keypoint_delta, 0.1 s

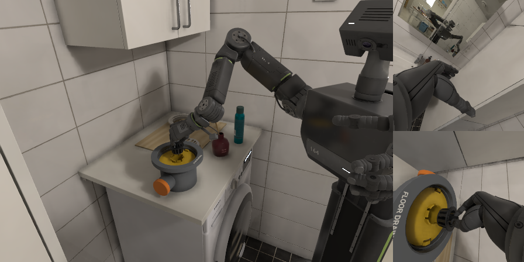R -89 465 799, -23 80 55, -91 1 -41, 1, tips 13 30 104, 14 49 105, 5 38 53, -9 36 47, -18 35 42. L 170 146 243, -95 12 28, 27 -9 96, 81, tips 13 10 103, 18 -89 104, 3 -89 105, -11 -90 102, -24 -88 86. Base. Camera 1538, -1 46 89, 100 3 0

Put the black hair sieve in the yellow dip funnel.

R501517496495500496503500500t501511496i502490497m500500500r500500500l500500500 L500500500501499501500499501 B500500500
